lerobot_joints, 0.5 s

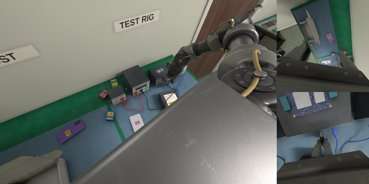R joints 71 68 -121 90 -33 -12 119, 408 -546 44, 17 -3 -99, -16 -99 0, 10. L joints 137 35 -124 112 -72 33 -150, 480 280 482, 0 0 -100, 76 -65 0, 110. Torso joints 888. Base. Camera 105 -43 770, 43 -34 -84, -62 -79 0
{"right_j1.pos": 70.6, "right_j2.pos": 68.0, "right_j3.pos": -120.8, "right_j4.pos": 90.4, "right_j5.pos": -32.7, "right_j6.pos": -12.3, "right_j7.pos": 119.1, "right_grip.pos": 10, "left_j1.pos": 136.7, "left_j2.pos": 34.6, "left_j3.pos": -123.9, "left_j4.pos": 111.8, "left_j5.pos": -72.0, "left_j6.pos": 32.7, "left_j7.pos": -149.5, "left_grip.pos": 100, "t1.pos": 887.5, "forward.pos": 0.0, "left.pos": 0.0, "turn_left.pos": 0.0}

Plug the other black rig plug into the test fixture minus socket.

{"right_j1.pos": 70.8, "right_j2.pos": 66.4, "right_j3.pos": -120.2, "right_j4.pos": 87.3, "right_j5.pos": -33.7, "right_j6.pos": -10.0, "right_j7.pos": 119.0, "right_grip.pos": 0, "left_j1.pos": 136.7, "left_j2.pos": 34.6, "left_j3.pos": -123.9, "left_j4.pos": 111.8, "left_j5.pos": -72.0, "left_j6.pos": 32.7, "left_j7.pos": -149.5, "left_grip.pos": 100, "t1.pos": 887.5, "forward.pos": 0.0, "left.pos": 0.0, "turn_left.pos": 0.0}
